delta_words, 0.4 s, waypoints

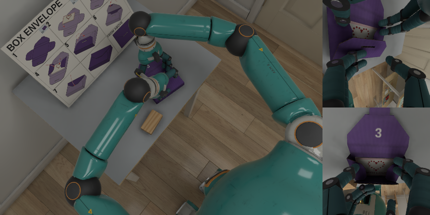R -18 912 406, 18 95 -25, 75 3 66, 73, tips 0 -45 146, 12 44 147, -12 45 146. L 30 878 359, 41 81 43, 56 -59 58, 40, tips 0 29 145, 12 -28 146, -12 -28 147. Base. Camera 1748, 0 96 29, 100 0 0

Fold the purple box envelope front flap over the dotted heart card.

R down 1 tipaway 0 close 1t500500499i500501500m500500500 L down 13 away 1 tipnear 1 tipleft 1 open 2t500500500i500496501m500501500
